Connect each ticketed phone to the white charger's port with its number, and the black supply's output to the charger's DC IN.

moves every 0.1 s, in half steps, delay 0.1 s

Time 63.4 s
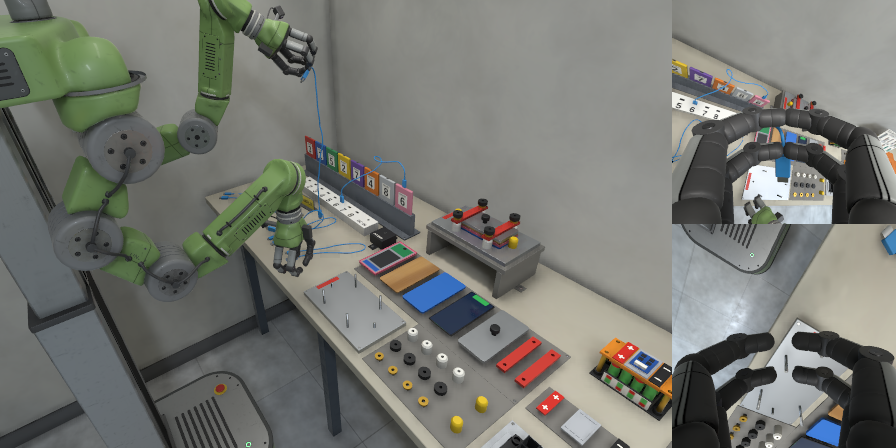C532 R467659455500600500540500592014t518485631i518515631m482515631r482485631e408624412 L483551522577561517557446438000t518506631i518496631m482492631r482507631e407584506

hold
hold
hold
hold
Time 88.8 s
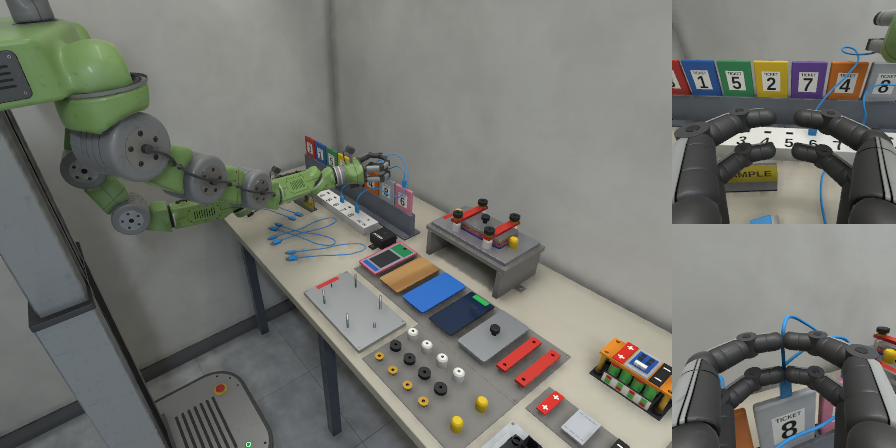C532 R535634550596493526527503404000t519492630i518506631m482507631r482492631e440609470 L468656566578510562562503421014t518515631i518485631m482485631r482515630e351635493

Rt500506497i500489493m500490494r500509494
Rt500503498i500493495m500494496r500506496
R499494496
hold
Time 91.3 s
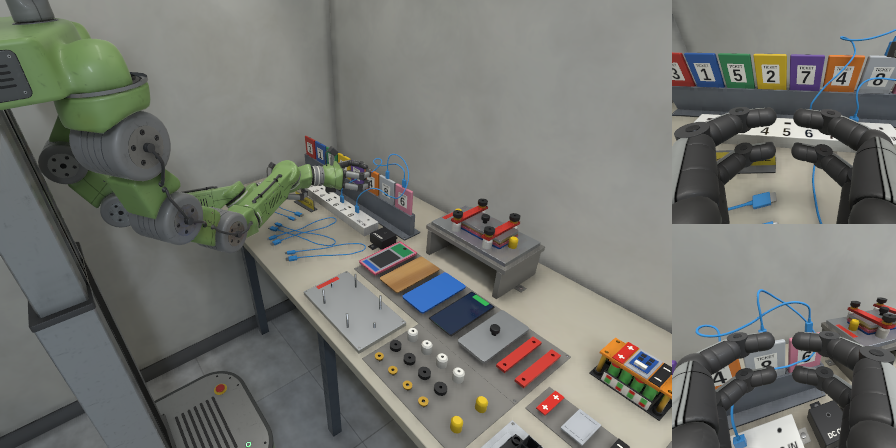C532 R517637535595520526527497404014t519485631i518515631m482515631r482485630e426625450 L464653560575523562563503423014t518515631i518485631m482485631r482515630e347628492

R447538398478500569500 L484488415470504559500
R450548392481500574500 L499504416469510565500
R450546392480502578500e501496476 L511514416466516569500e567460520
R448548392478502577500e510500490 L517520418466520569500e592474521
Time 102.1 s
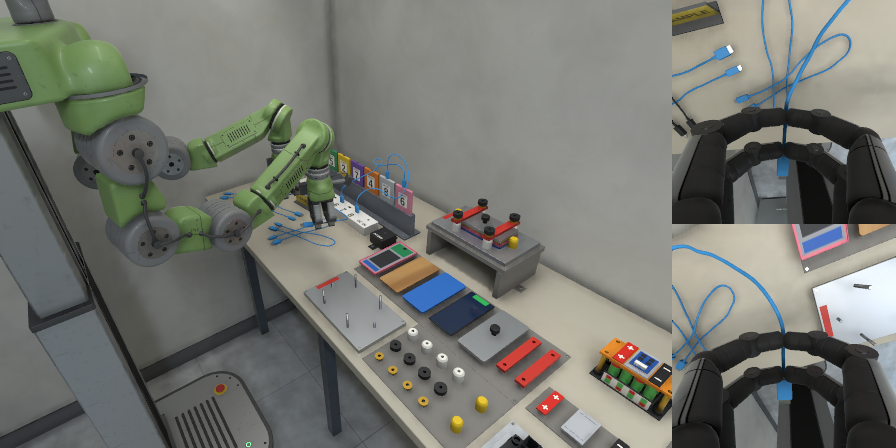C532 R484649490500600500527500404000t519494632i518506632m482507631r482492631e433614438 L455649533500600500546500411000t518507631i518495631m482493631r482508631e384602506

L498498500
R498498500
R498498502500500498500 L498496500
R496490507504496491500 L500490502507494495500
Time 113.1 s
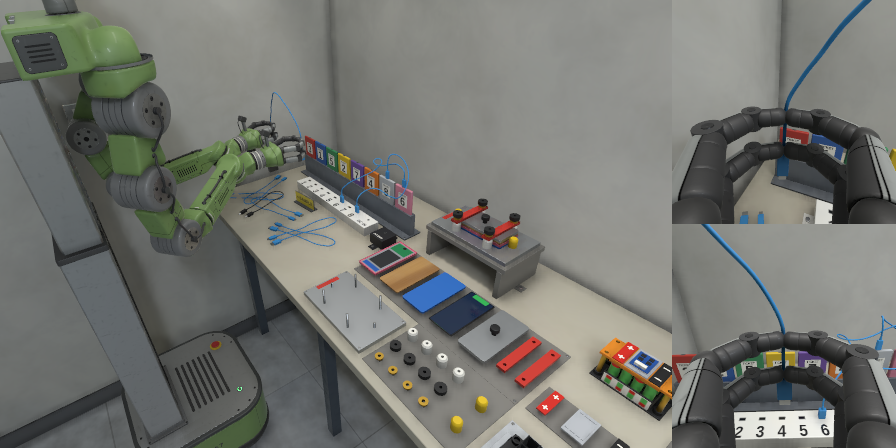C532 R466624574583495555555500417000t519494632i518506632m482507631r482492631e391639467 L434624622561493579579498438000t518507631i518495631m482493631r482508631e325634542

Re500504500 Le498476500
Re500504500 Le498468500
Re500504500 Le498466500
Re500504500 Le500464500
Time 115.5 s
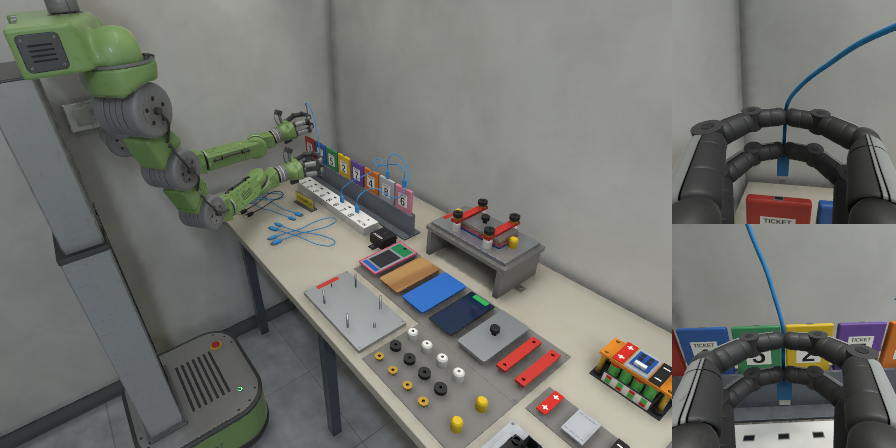C532 R479650598584495553554500416000t519494632i518506632m482507631r482492631e401636493 L468627651579482559560498420000t518507631i518495631m482493631r482508631e358627564

R506546501 L502510498493514507500
R504534499
R502522500
R500512498
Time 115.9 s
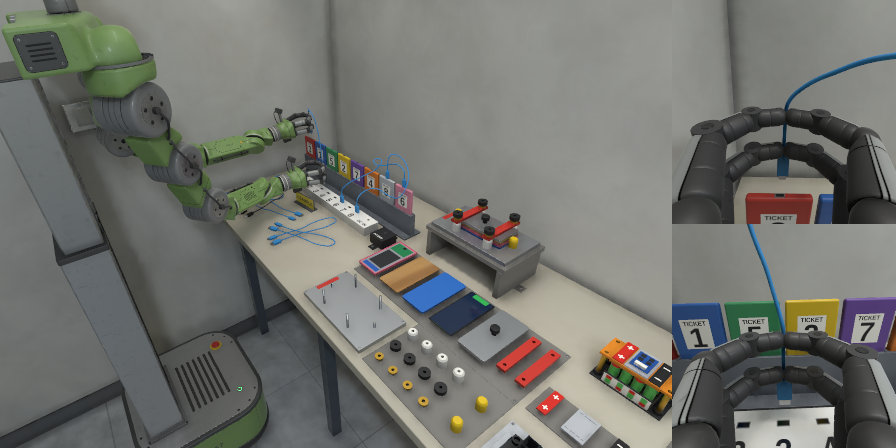C532 R481659599584495553554500416000t519494632i518506632m482507631r482492631e403634498 L468628651583487554554497416000t518507631i518495631m482493631r482508631e359622567

hold
hold
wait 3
R498496498 L499496496
hold
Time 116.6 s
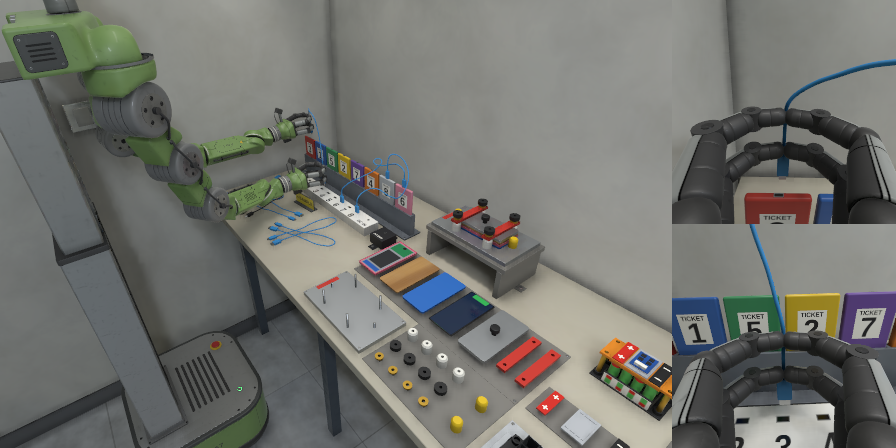C532 R481660599584495554554500416000t519494632i518506632m482507631r482492631e403634498 L468628651584487554554497416000t518507631i518495631m482493631r482508631e359622567

hold
hold
R497502495 L496500497502500502500
R493506494 L493506496
R491510494 L491510496
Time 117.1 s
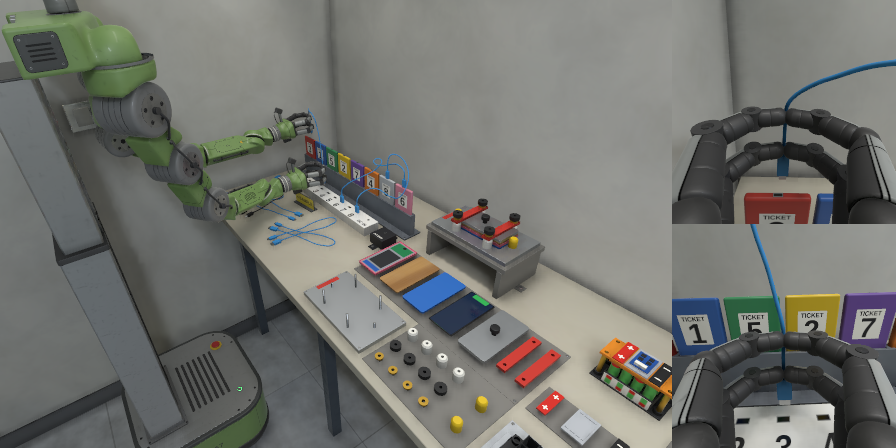C532 R480660599584495554554500416000t519494632i518506632m482507631r482492631e403634498 L468628651584488553554498416000t518507631i518495631m482493631r482508631e359622567

R491512496 L489514494
R493512496 L493512494
R496510497 L496510497
R498508498 L498506498
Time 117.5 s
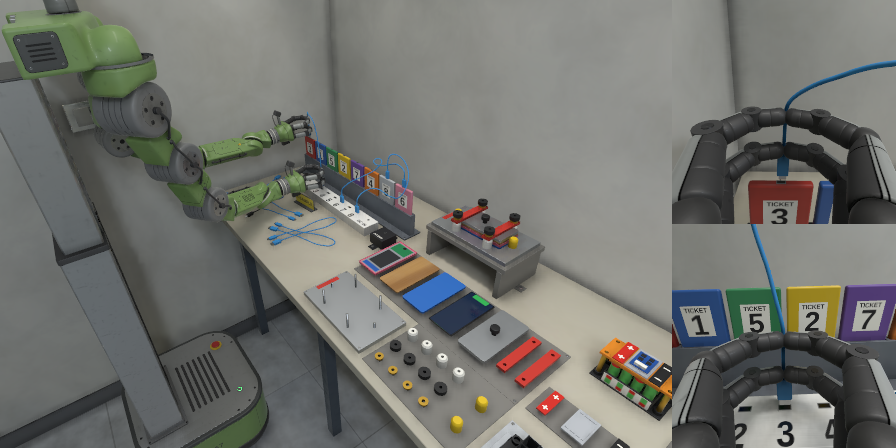C532 R479662599584495554554500416000t519494632i518506632m482507631r482492631e403634498 L466631651584488553554498416000t518507631i518495631m482493631r482508631e358623566

R500506498 L498506498
hold
hold
hold
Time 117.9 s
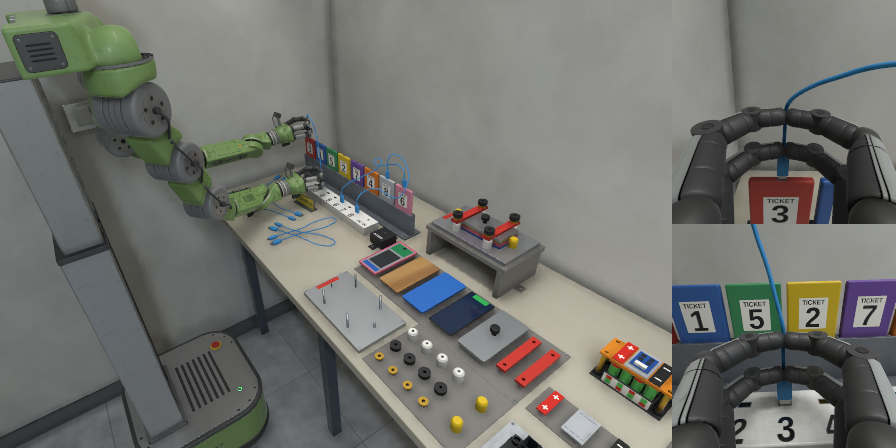C532 R479664599584495554554500416000t519494632i518506632m482507631r482492631e403633500 L466632651584488553554498416000t518507631i518495631m482493631r482508631e358623566

hold
R497506495 L498508498502500500500
R495512493502498500500 L495514495502500498500
R495520493 L495522495
R495526493 L495530495
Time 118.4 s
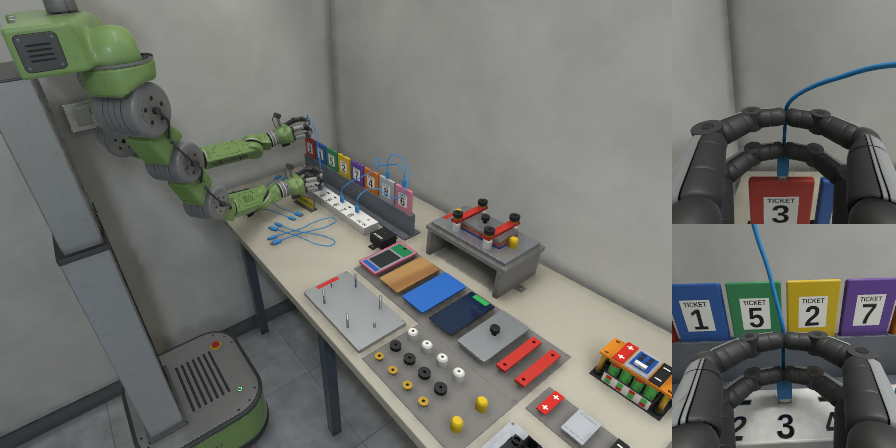C532 R478664599584495554554501416000t519494632i518506632m482507631r482492631e403633500 L466632650584486553554499416000t518507631i518495631m482493631r482508631e358624566

R497530495 L496530497i500514491
R497528495r500515491 L498528500
hold
hold
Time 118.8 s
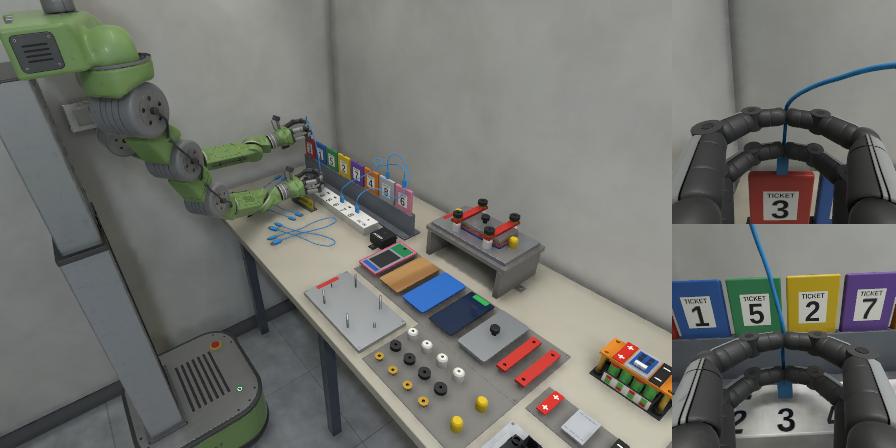C532 R478666598584493554554502416000t519494632i518506632m482507632r482492632e404631502 L466634650583485553553499416000t518507631i518495632m482493632r482508631e358625567

R499522496m500485490 L500520500
R499516496 L500512498
R499506496 L502502500
R501496496 L502492500
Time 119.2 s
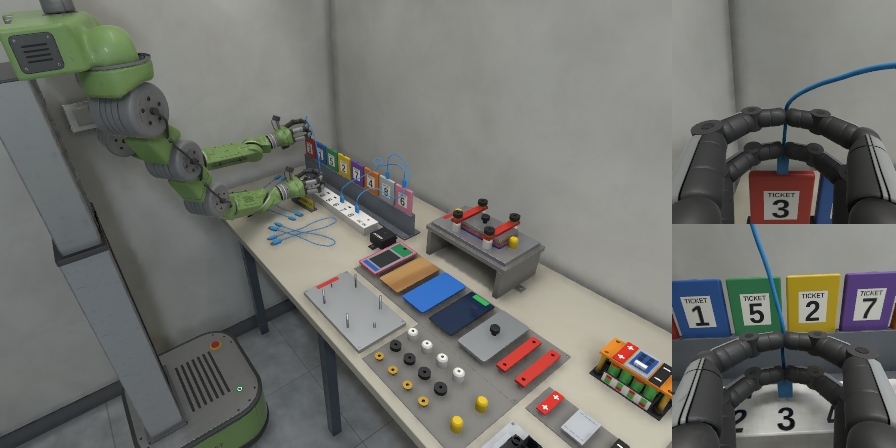C532 R478666598584493554554501416000t519494632i518506632m482507632r482492632e404632502 L466634650583485553554499416000t518507631i518495632m482493632r482508631e358625567

R499494496
R499494496 L498492498
hold
L497492495
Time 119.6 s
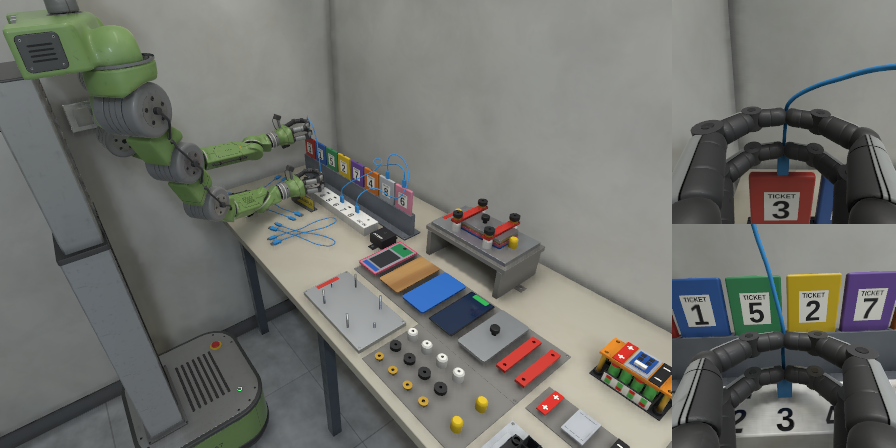C532 R478666598584495554554501416000t519494632i518506632m482507632r482492632e403633499 L466634651584487553554499416000t518507631i518495632m482493632r482508631e358625566

hold
hold
hold
hold
Re502498500 Le502516500
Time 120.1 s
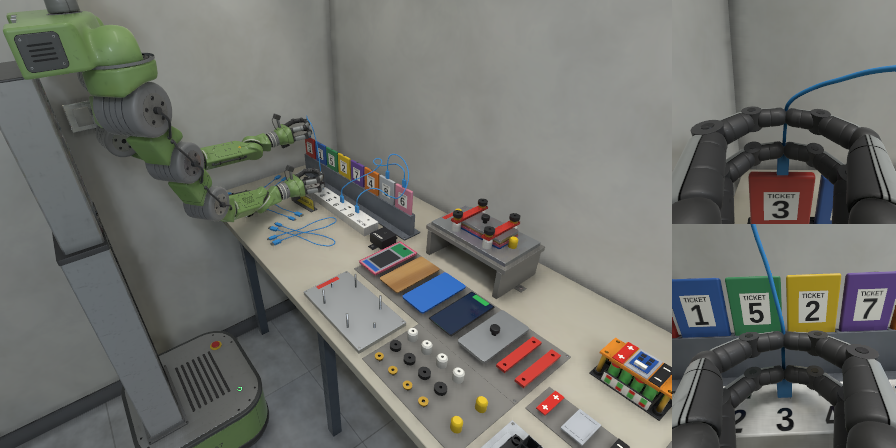C532 R478666598584495554554501416000t519494632i518506632m482507632r482492632e403633499 L466633650584487553554499416000t518507631i518495632m482493632r482508631e357624566

Le500524498
Re502498502 Le500528498
Le500524500
Re501494504 Le500524500
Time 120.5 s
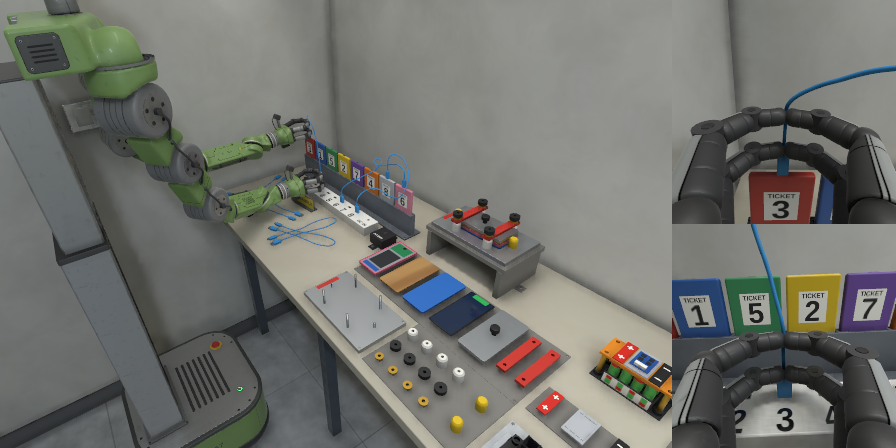C532 R478666598584495554554501416000t519494632i518506632m482507632r482492632e403634499 L466633650584487553554499416000t518507631i518495632m482493632r482508631e357629565

hold
Re501494506 Le502518500
hold
Re502498500 Le502520500
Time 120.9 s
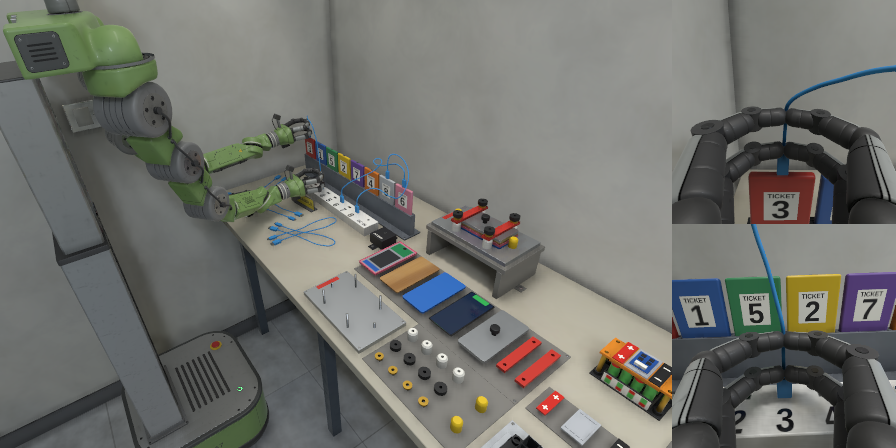C532 R478666598584495554554501416000t519494632i518506632m482507632r482492632e403633499 L466633650584487553554499416000t518507631i518495632m482493632r482508631e356633565

hold
Rt499509493m500486491r500514491 Lt500492495i500513491m500514491
Rt499504495i500493494m500492494r500508494 L499498496t500497496i500506494m500507494r500492494e504504503
R499498496t500496497i500503497m500502497r500498497 L499500496t500504499i500496498m500498498r500502498e504506503
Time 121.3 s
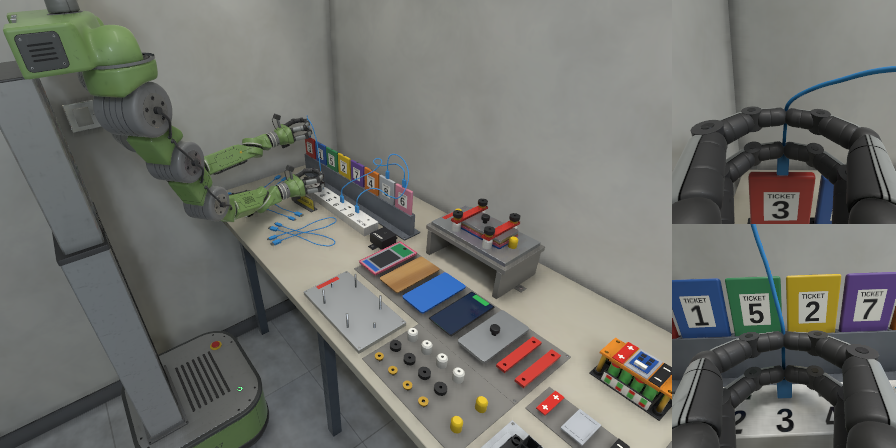C532 R478666598584495554554501416000t519494632i518506632m482507632r482492632e403633499 L466633651584487553554499416000t518507631i518495632m482493632r482508631e356635565

R499500496t500491499i500508499m500508499r500493499e503496507 Lt500508500i500491499m500492499r500507499e504506503
R497502495t500491500i500510500m500509499r500492499 L497498495t500508501i500489500m500492500r500508500
R491502492t500494501i500507502m500507501 L493500494t500505501i500493501
R490504490t500498500r500497500 L486504489t500501500
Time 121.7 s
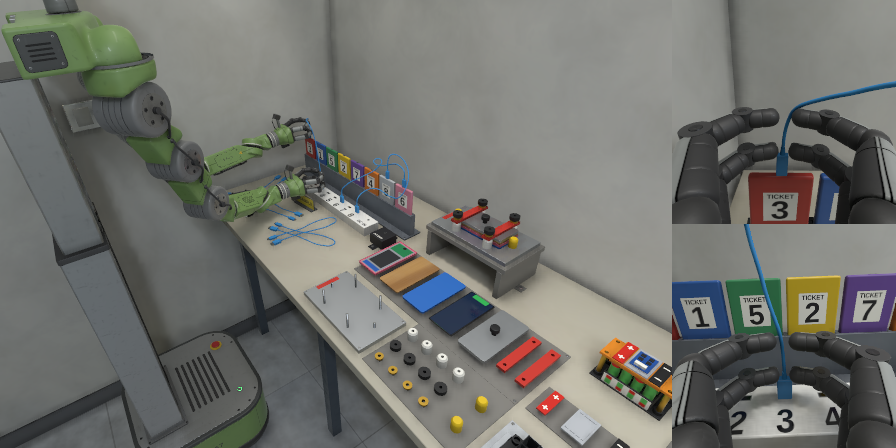C532 R478665598584495554554501416013t518485630i518514630m482514630r482486630e403633499 L466633650584486553554499416012t518515630i518486630m482486630r482514630e356636565

R491500492i500501500 L471500480500496500500r500501500
L459502469498492502500
Rt500501500 L454504466497484504500
L452506464497478505500
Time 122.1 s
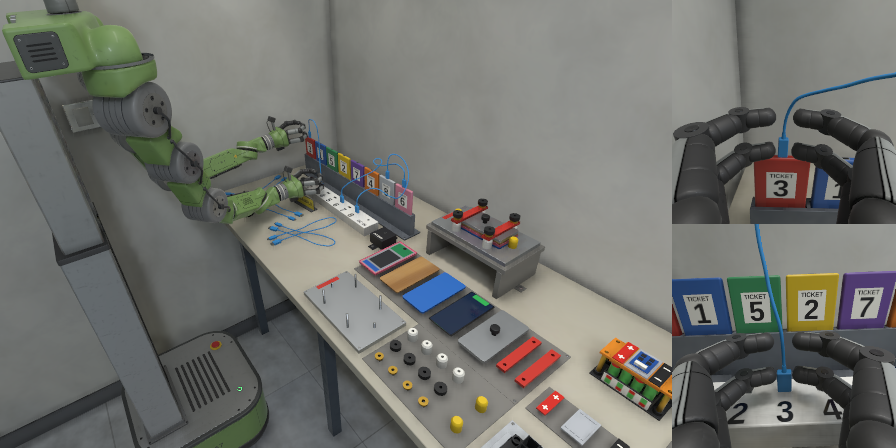C532 R476666597584495554554501416015t519484630i518515630m482515631r482485630e402634498 L460635646582488557557498418014t518515630i518485630m482485631r482515630e352638561

R495496495 L450506463495474505500
R480492486498500502500 L445510460490466510500
R464488476497500504500 L439510457485460515500
R451474468494500509500 L435516456475466524500
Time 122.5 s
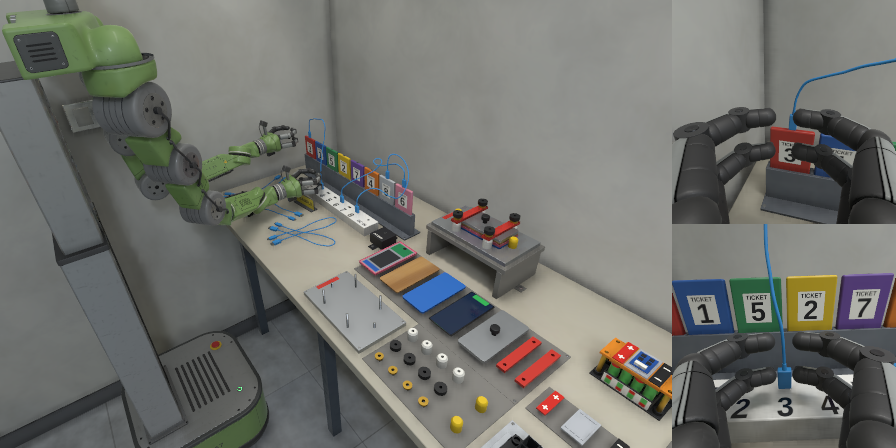C532 R474665596584496554554500416014t519485630i518515630m482516631r482485630e401635496 L449637640569497573573498431014t518515630i518485630m482484631r482515630e343641551

R444456464491500516500 L433522458467478530500e464504476
R436442465485502524500 L435528458458490534500e471504484
R431436466477502532500 L435534458451496539500e482502490
R428442471467498542500 L433536456445500542500e496498499
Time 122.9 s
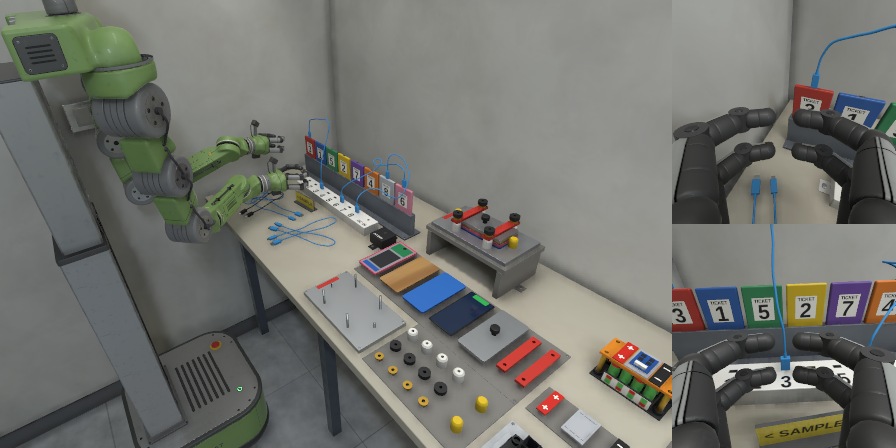C532 R462657589584512553554501416014t519485630i518515630m482516631r482485630e395640482 L435643631555528578582500442014t518515630i518485630m482484631r482515630e335641546

R426470475460496549500 L431538456442504545500e513500509
R425496479454494554500 L429538455440504545500e529500520
R429514480450492555500 L429538457440504545500e541498531
R430520482450490557500 L429538457440504545500e547496538
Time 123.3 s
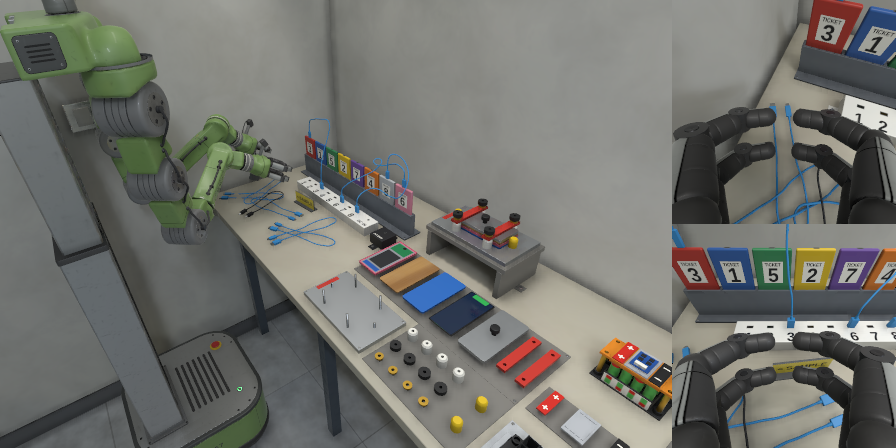C532 R447653584571553547557496418014t519485630i518515630m482516631r482485630e393640479 L420653622541571557580501440014t518515630i518485630m482484631r482515630e336641546

R430526484449488559500 L429540459440504545500e551494543
R430528484451488560500 L428544461444504544500e541492541
R432530482454488558500e513482546 L433552466452504537500e523488527
R438538483458490555500e513488537 L443554470462502529500e507488514
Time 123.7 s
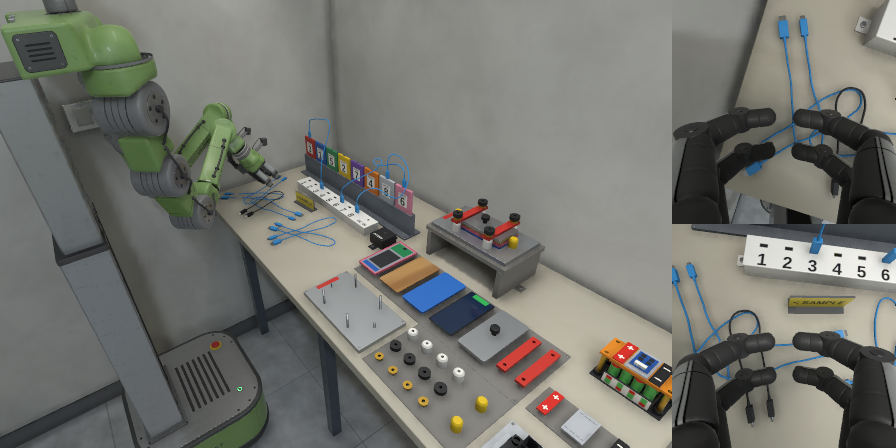C532 R431660580539588528567494426014t519485630i518515630m482516631r482485630e395636491 L405662613517596524578501437014t518515630i518485630m482484631r482515630e343640553

R444554485464490548500e514490533 L458548477474500519500e499490504
R456562487470494537500 L473532484485500511500
R469556490481496523500 L487516491493500505500
R483540493491498513500
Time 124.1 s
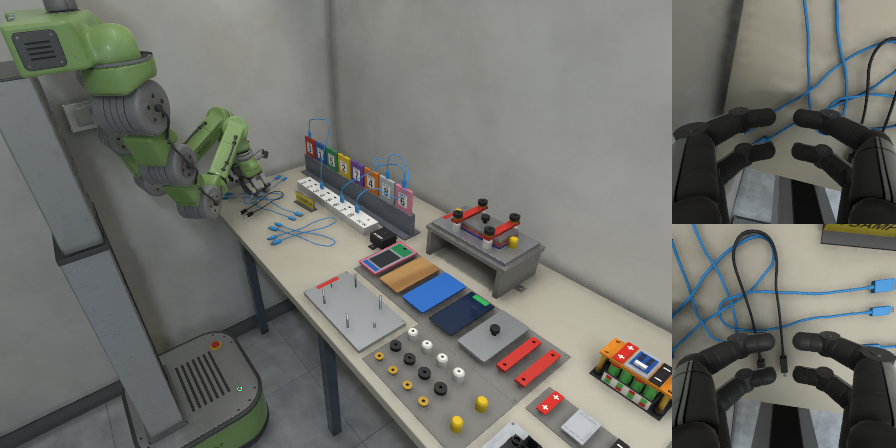C532 R420671577510599508573499431014t519485630i518515630m482516631r482485630e398633499 L397671608506600508577500436014t518515630i518485630m482484631r482515630e343639554

R493522494
hold
hold
hold
hold
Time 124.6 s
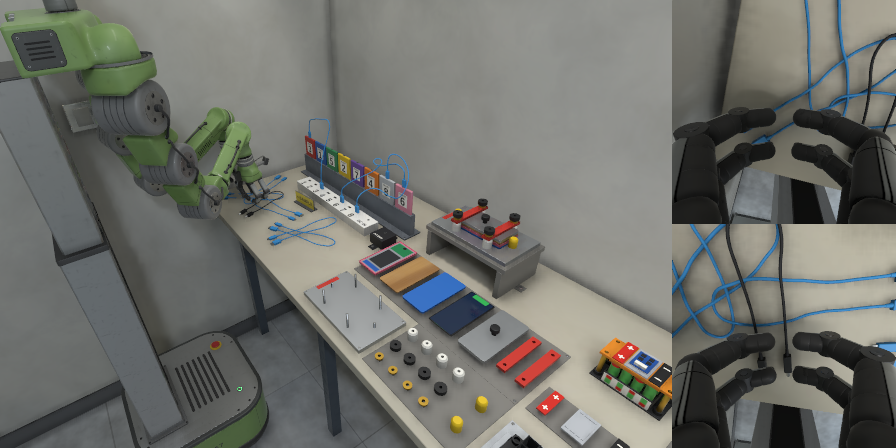C532 R418675576506600506573500432014t519485630i518515630m482516631r482485630e398633500 L397671608506600507577500437014t518515630i518485630m482484631r482515630e343639554

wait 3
R501508496
R501518496500498500500
R501532494500496500500
R501538494
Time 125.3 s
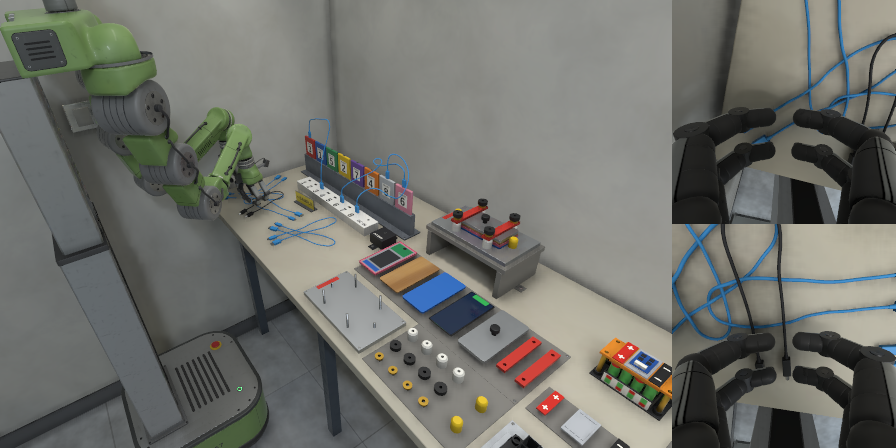C532 R418678576506600506574500432014t519485630i518515630m482516631r482485630e398633499 L397671608506600507577500437014t518515630i518485630m482484631r482515630e343639554

R501540494500498500500
R501534496
R500524498502498500500
R500514498
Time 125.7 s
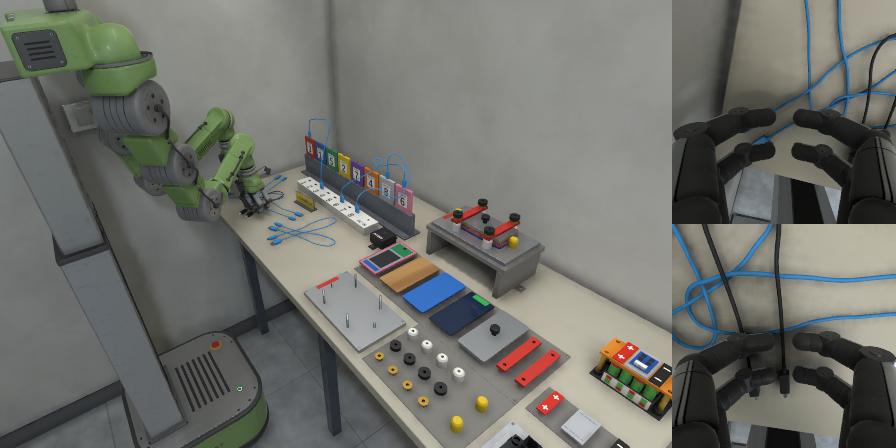C532 R419686576506600506575499434014t519485630i518515630m482516631r482485630e398634498 L397671608506600507577500437014t518515630i518485630m482484631r482515630e343639554

R498506498
R499502496
hold
hold
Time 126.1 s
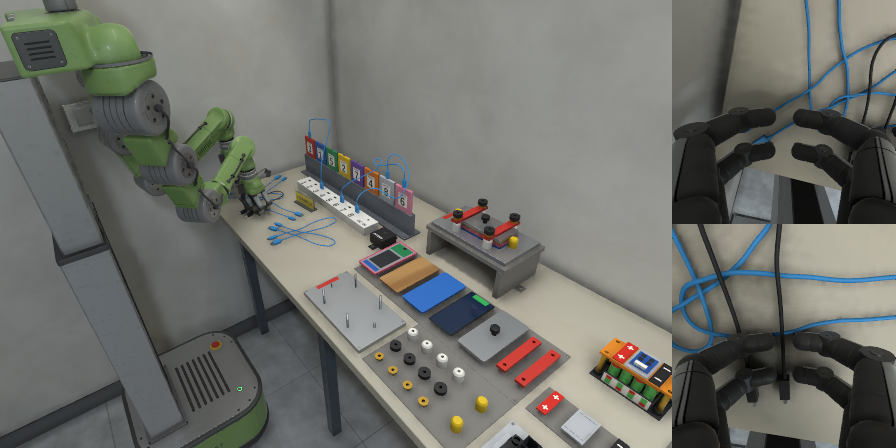C532 R419687576505600507575500434014t519485630i518515630m482516631r482484630e398634497 L397671608506600507577500437014t518515630i518485630m482484631r482515630e343639554

Rr500501501
Rt500503500i500496500m500496500r500503500
Rt500505500i500495500m500495500r500505500
Rm500495500r500505500
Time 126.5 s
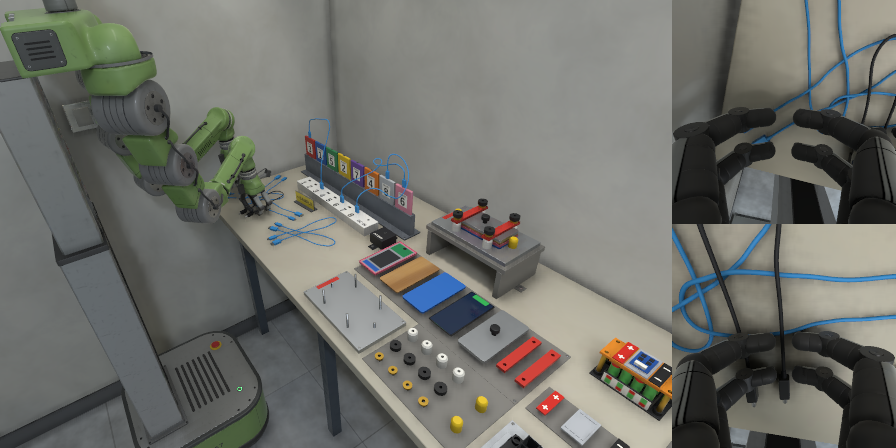C532 R419687576505600507575500434011t519487630i518514630m482514631r482485631e398634497 L397671608506600507577500437014t518515630i518485630m482484631r482515630e343639554

Rt500503500i500495500m500495500r500505500
Rt500503500i500495500m500495500r500505500
Rt500503500i500495500m500495500r500505500
Rt500503500i500495500m500495500r500505500
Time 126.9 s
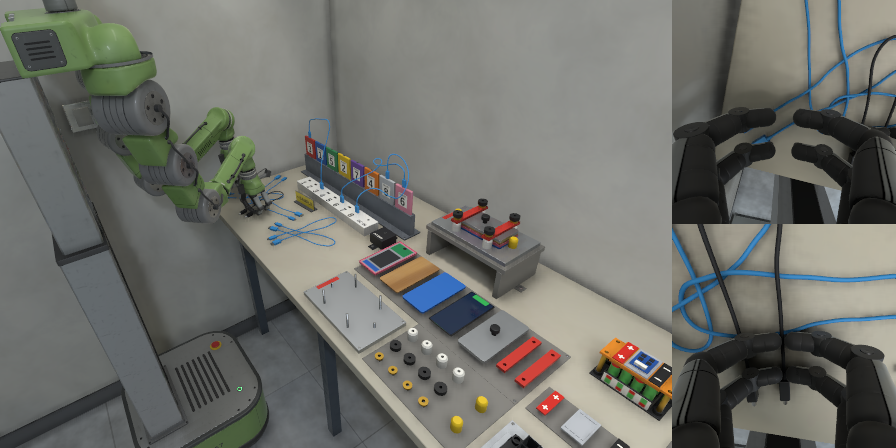C532 R419687576505600507575500434001t519491630i518508630m482509631r482491631e398634497 L397671608506600507577500437014t518515630i518485630m482484631r482515630e343639554

Rt500504500i500495500m500500499r500500499
Rt500504500i500495500m500500499r500500499
Rt500505500i500494499
R500498498t500501499i500497498m500497499r500503499
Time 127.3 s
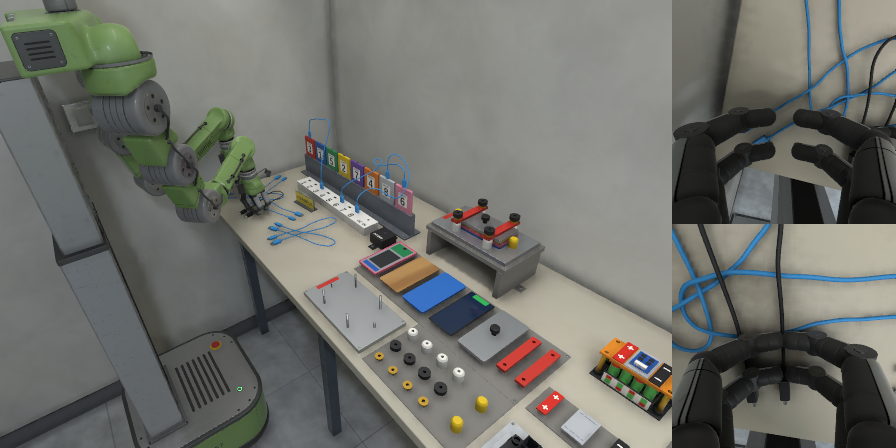C532 R419687576505600507575500434000t519493632i518506632m482509631r482491631e398634497 L397671608506600507577500437014t518515630i518485630m482484631r482515630e343639554

Rt500504496i500492495m500492496r500507497
R500500498 L500500498
hold
hold
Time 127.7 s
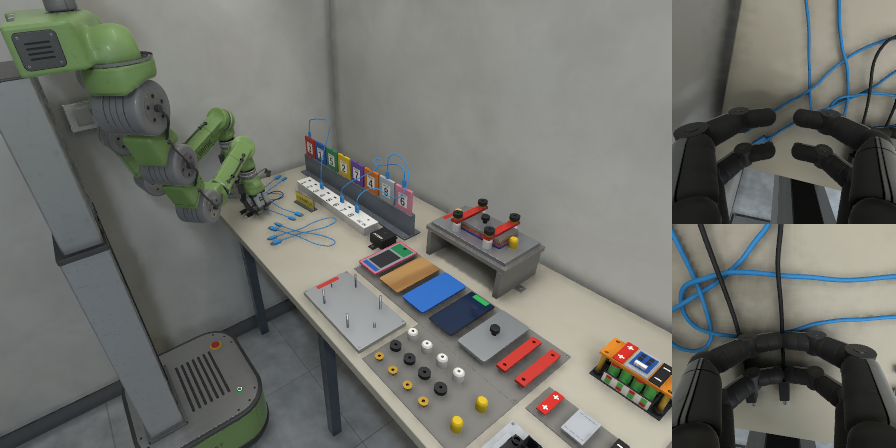C532 R419687576506600507575500434000t519493631i518505632m482507631r482492631e398634497 L397672608506600507577500437014t518515630i518485630m482484631r482515630e343639554

hold
R500494498
R500484498
R500476498
R498474498
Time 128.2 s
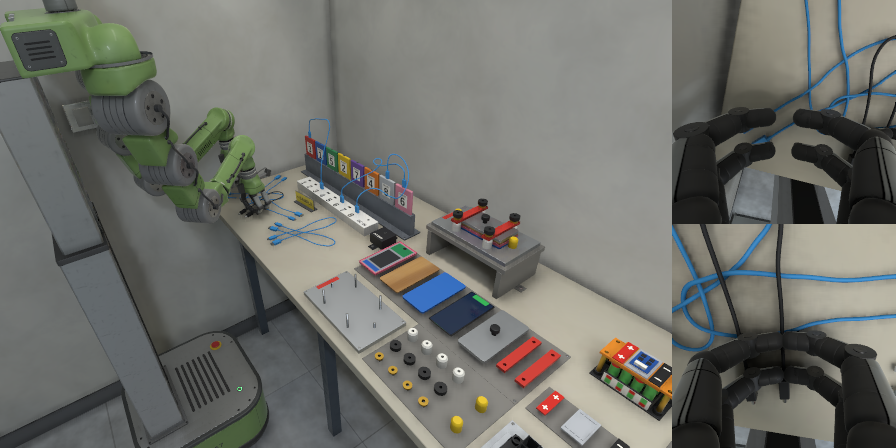C532 R419686576506600507575500434000t519493631i518505632m482507631r482492631e398634497 L397672608506600507577500437014t518515630i518485630m482484631r482515630e343639554

R498480498
hold
hold
hold
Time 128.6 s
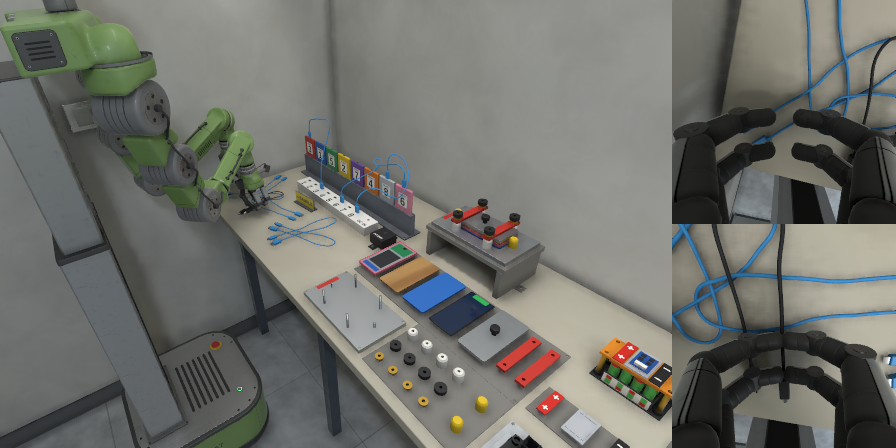C532 R419682576506600507575500434000t519493631i518505632m482507631r482492631e398634497 L397672608506600507577500437014t518515630i518485630m482484631r482515630e343639554

R500488498 L501498496
R501476496 L504498491
R507464485 L511500474
R515460468 L521504455
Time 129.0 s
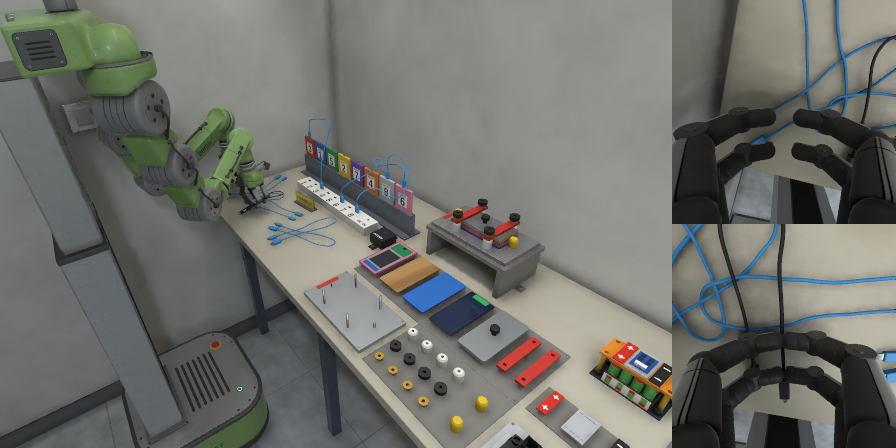C532 R419679575506600507575500434000t519493631i518505632m482507631r482492631e398634498 L397672607505600507577500437014t518515630i518485630m482484631r482515630e343639553

R528464440e504504493 L535508429e488488479
R543476417e506508481 L544508413e486482479
R550486404e502520437 L545510407e487480481
R548490404e500512457 L544508415e492482488
